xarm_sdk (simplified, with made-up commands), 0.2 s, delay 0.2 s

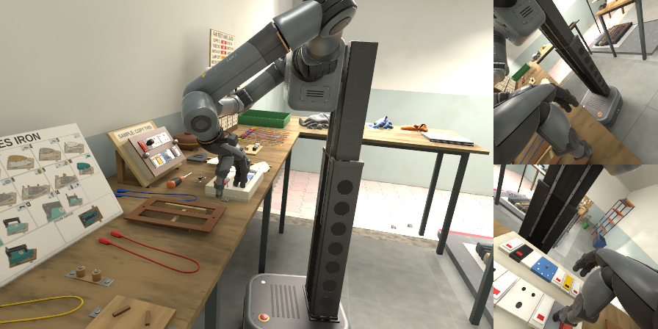R 301 134 89, -13 4 -99, -96 25 14, 72, tips 17 2 123, 28 91 125, 6 91 125, -13 40 66. L 289 471 159, 0 0 -100, 50 87 0, 72, tips 17 -2 124, 28 -91 125, 6 -91 125, -13 -41 66. Base. Camera 233 1246 463, 2 -95 -30, -100 -4 6
right.set_servo_cartesian([300.7, 134.2, 89.1, 172.1, 0.3, -104.4])
right.set_gripper_position(639)
right.move_thumb(16.8, 2.1, 122.9)
right.move_index(27.6, 90.6, 124.6)
right.move_middle(5.6, 91.0, 124.5)
right.move_ring(-13.1, 40.2, 66.2)
left.set_servo_cartesian([288.6, 470.5, 158.5, -179.9, 0.1, 149.9])
left.set_gripper_position(639)
left.move_thumb(16.8, -2.4, 123.9)
left.move_index(27.6, -91.1, 125.0)
left.move_middle(5.6, -91.1, 124.9)
left.move_ring(-13.2, -40.7, 66.4)
base.move(0.0, 0.0, 0.0)

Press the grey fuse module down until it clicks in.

right.set_servo_cartesian([300.4, 132.4, 91.2, 169.8, 0.0, -104.4])
right.set_gripper_position(624)
right.move_thumb(16.7, 3.6, 123.3)
right.move_index(27.2, 90.8, 124.5)
right.move_middle(5.6, 91.2, 124.5)
right.move_ring(-13.2, 40.2, 66.3)
left.set_servo_cartesian([307.3, 462.5, 155.7, -179.9, 0.1, 151.4])
left.set_gripper_position(578)
left.move_thumb(16.8, -3.6, 123.9)
left.move_index(27.6, -92.0, 125.0)
left.move_middle(5.6, -90.7, 123.9)
left.move_ring(-13.3, -40.7, 66.5)
